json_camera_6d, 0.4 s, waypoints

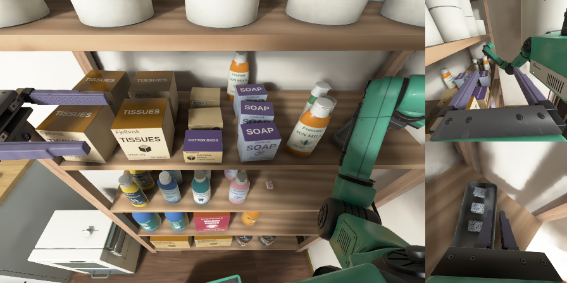R 523 -50 534, 54 17 82, 61 60 -52, 15. L -169 -28 252, 99 -2 11, 8 80 -60, 80. Camera 734, 0 -66 -75
{"right": {"position": [0.523, -0.050, 0.534], "rotation": [0.579, -0.785, -0.218, 0.609, 0.595, -0.525], "gripper": 0.015}, "left": {"position": [-0.169, -0.028, 0.252], "rotation": [0.076, -0.601, -0.795, 0.079, 0.799, -0.596], "gripper": 0.080}}

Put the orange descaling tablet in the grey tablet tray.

{"right": {"position": [0.534, 0.047, 0.439], "rotation": [0.591, -0.754, -0.286, 0.424, 0.592, -0.685], "gripper": 0.015}, "left": {"position": [-0.169, -0.028, 0.251], "rotation": [0.076, -0.600, -0.796, 0.079, 0.800, -0.595], "gripper": 0.080}}
